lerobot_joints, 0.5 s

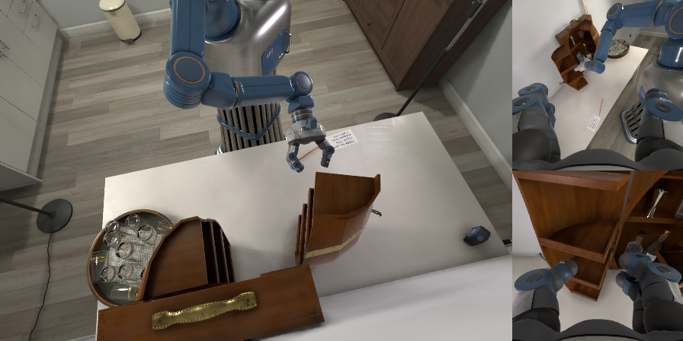R joints 61 78 53 115 6 -96 26, 530 -382 376, 64 -69 -34, -73 -68 0, 50, tips 0 -37 116, 15 35 118, -15 36 117. L joints -6 5 -12 111 42 76 -33, 382 96 716, -3 -87 -50, -98 12 -16, 115, tips 0 72 116, 15 -71 117, -15 -71 117. Torso joints 471. Camera 599 -697 994, -27 31 -91, 83 55 -6
{"right_j1.pos": 61.3, "right_j2.pos": 77.5, "right_j3.pos": 52.6, "right_j4.pos": 115.2, "right_j5.pos": 6.3, "right_j6.pos": -95.9, "right_j7.pos": 26.2, "right_grip.pos": 44, "right_thumb_x.pos": 0.0, "right_thumb_y.pos": -37.4, "right_thumb_z.pos": 116.2, "right_index_x.pos": 14.9, "right_index_y.pos": 35.4, "right_index_z.pos": 117.5, "right_middle_x.pos": -15.1, "right_middle_y.pos": 35.9, "right_middle_z.pos": 117.2, "left_j1.pos": -6.2, "left_j2.pos": 5.4, "left_j3.pos": -12.5, "left_j4.pos": 110.7, "left_j5.pos": 42.4, "left_j6.pos": 75.9, "left_j7.pos": -33.3, "left_grip.pos": 100, "left_thumb_x.pos": 0.0, "left_thumb_y.pos": 72.0, "left_thumb_z.pos": 115.6, "left_index_x.pos": 15.2, "left_index_y.pos": -70.7, "left_index_z.pos": 117.3, "left_middle_x.pos": -15.2, "left_middle_y.pos": -70.7, "left_middle_z.pos": 117.3, "t1.pos": 470.7}

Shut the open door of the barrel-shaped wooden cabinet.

{"right_j1.pos": 47.0, "right_j2.pos": 83.2, "right_j3.pos": 53.8, "right_j4.pos": 97.6, "right_j5.pos": 8.6, "right_j6.pos": -86.1, "right_j7.pos": 21.2, "right_grip.pos": 44, "right_thumb_x.pos": 0.0, "right_thumb_y.pos": -37.5, "right_thumb_z.pos": 116.2, "right_index_x.pos": 14.8, "right_index_y.pos": 35.5, "right_index_z.pos": 117.6, "right_middle_x.pos": -14.9, "right_middle_y.pos": 35.7, "right_middle_z.pos": 117.2, "left_j1.pos": -6.2, "left_j2.pos": 5.4, "left_j3.pos": -12.5, "left_j4.pos": 110.6, "left_j5.pos": 42.4, "left_j6.pos": 76.0, "left_j7.pos": -33.2, "left_grip.pos": 100, "left_thumb_x.pos": 0.0, "left_thumb_y.pos": 72.0, "left_thumb_z.pos": 115.6, "left_index_x.pos": 15.2, "left_index_y.pos": -70.7, "left_index_z.pos": 117.3, "left_middle_x.pos": -15.2, "left_middle_y.pos": -70.7, "left_middle_z.pos": 117.3, "t1.pos": 470.4}
